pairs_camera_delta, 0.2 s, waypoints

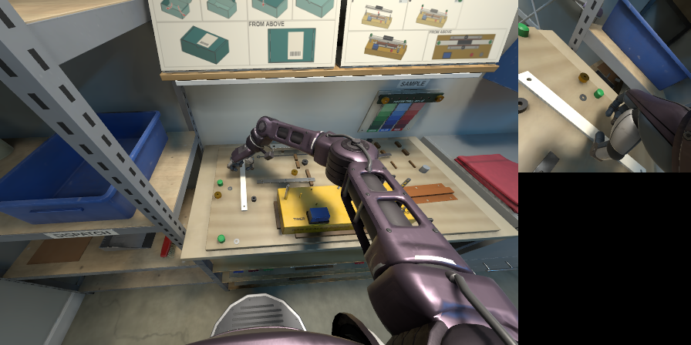R -65 -6 655, 0 66 75, -100 7 -7, 18, tips 14 18 90, 14 61 91, 5 37 62, -8 34 56, -18 33 50. Base. Camera 544, 0 -66 -75

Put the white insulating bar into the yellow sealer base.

position x=+1 y=+16 z=+16 rotation rx=-0.1 ry=+0.1 rz=+0.1 grip=-1 thumb thumb_x=+0 thumb_y=+1 thumb_z=+0 index index_x=+0 index_y=+0 index_z=+0 middle middle_x=+0 middle_y=+0 middle_z=-1 little little_x=+0 little_y=+0 little_z=-1
